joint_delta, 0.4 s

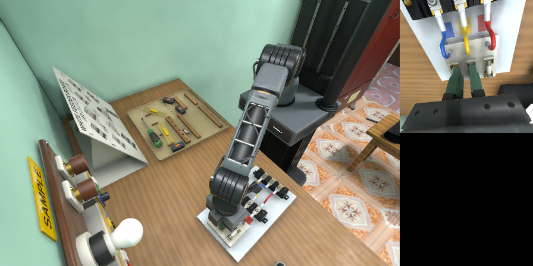R joints -27 60 61 0 58 -158, 588 274 854, 1 0 -100, -10 99 0, 16. Torso joints 499. Base. Camera 796 447 1484, -41 -56 -72, -81 58 0

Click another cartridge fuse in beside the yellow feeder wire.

R499480511496509503529 T499 B500500500
